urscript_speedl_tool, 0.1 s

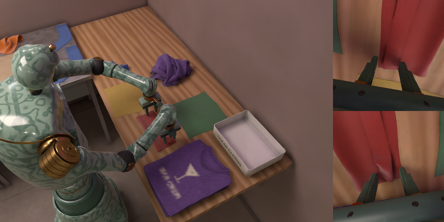R -23 1158 785, 1 100 0, 88 -1 47, 44. L -123 1158 973, 0 100 1, -88 1 -47, 44. Base. Camera 1984, -3 77 64, 100 3 0

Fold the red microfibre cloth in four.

speedl(in_tool([0.002, -0.009, 0.033, 0.00, 0.00, 0.00]), a=5) # right
rq_move(152) # right
speedl(in_tool([-0.002, 0.006, 0.032, 0.00, 0.00, 0.00]), a=5) # left
rq_move(154) # left
set_base([0.000, 0.000, 0.00])
